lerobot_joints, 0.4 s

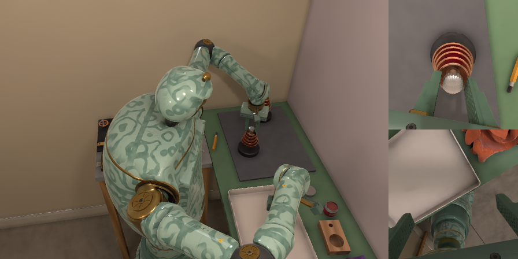R joints 119 33 -107 115 -101 95 -131, 395 -116 263, 0 0 -100, 0 -100 0, 110. L joints 56 96 -66 131 111 -92 148, 295 409 150, 0 0 -100, -99 11 0, 32. Torso joints 392. Base. Camera 247 -686 1168, -14 71 -69, 98 19 0
{"right_j1.pos": 118.8, "right_j2.pos": 32.8, "right_j3.pos": -106.8, "right_j4.pos": 114.9, "right_j5.pos": -101.2, "right_j6.pos": 94.5, "right_j7.pos": -131.0, "right_grip.pos": 100, "left_j1.pos": 56.4, "left_j2.pos": 95.7, "left_j3.pos": -65.6, "left_j4.pos": 131.2, "left_j5.pos": 111.0, "left_j6.pos": -92.2, "left_j7.pos": 148.2, "left_grip.pos": 29, "t1.pos": 392.1, "forward.pos": 0.0, "left.pos": 0.0, "turn_left.pos": 0.0}

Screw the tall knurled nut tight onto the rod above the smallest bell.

{"right_j1.pos": 118.7, "right_j2.pos": 32.8, "right_j3.pos": -106.8, "right_j4.pos": 114.8, "right_j5.pos": -101.2, "right_j6.pos": 94.5, "right_j7.pos": -131.0, "right_grip.pos": 100, "left_j1.pos": 55.2, "left_j2.pos": 95.4, "left_j3.pos": -64.4, "left_j4.pos": 130.9, "left_j5.pos": 111.3, "left_j6.pos": -92.4, "left_j7.pos": 119.2, "left_grip.pos": 19, "t1.pos": 392.0, "forward.pos": 0.1, "left.pos": -0.1, "turn_left.pos": 0.0}
